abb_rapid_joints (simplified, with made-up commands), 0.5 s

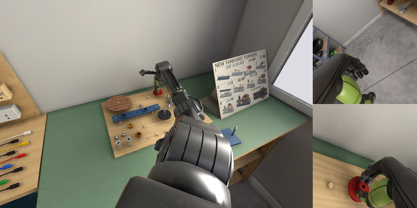R joints 7 57 38 54 27 -64 15, 309 -816 57, 0 -1 -100, 43 -90 1, 13, tips 16 33 124, 24 61 125, 6 61 125, -10 41 57, -21 40 52. L joints -47 58 93 132 68 -109 41, 223 531 285, 0 1 -100, -71 -71 -1, 41, tips 15 -19 124, 21 -75 125, 4 -75 125, -13 -75 121, -28 -76 109. Torso joints 466. Base. Head -70 40. Camera 50 -81 594, 26 -72 -64, -94 -34 0
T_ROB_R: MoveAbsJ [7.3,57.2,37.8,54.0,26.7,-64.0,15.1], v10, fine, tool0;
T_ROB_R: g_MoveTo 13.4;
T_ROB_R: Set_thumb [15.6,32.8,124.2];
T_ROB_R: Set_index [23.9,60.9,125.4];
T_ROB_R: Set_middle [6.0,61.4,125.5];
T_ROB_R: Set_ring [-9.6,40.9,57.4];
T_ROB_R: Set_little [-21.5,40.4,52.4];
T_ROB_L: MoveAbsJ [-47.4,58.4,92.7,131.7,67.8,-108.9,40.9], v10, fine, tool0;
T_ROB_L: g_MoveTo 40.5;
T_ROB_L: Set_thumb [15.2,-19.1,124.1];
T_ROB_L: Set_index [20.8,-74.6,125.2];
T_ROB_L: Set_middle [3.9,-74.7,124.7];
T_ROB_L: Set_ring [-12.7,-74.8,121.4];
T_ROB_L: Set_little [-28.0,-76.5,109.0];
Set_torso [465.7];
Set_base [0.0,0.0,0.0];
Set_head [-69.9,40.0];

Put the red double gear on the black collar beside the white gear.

T_ROB_R: MoveAbsJ [-16.8,45.2,63.9,86.5,32.0,-79.4,9.3], v300, fine, tool0;
T_ROB_R: g_MoveTo 0.0;
T_ROB_R: Set_thumb [16.6,49.3,118.7];
T_ROB_R: Set_index [22.1,52.7,122.4];
T_ROB_R: Set_middle [6.0,52.9,122.0];
T_ROB_R: Set_ring [-10.2,42.5,55.9];
T_ROB_R: Set_little [-21.5,41.5,51.3];
T_ROB_L: g_MoveTo 40.4;
T_ROB_L: Set_thumb [15.2,-19.2,124.1];
T_ROB_L: Set_index [21.1,-74.8,125.0];
T_ROB_L: Set_ring [-12.5,-74.6,121.1];
T_ROB_L: Set_little [-27.9,-76.5,109.0];
Set_base [-0.1,-0.1,0.0];
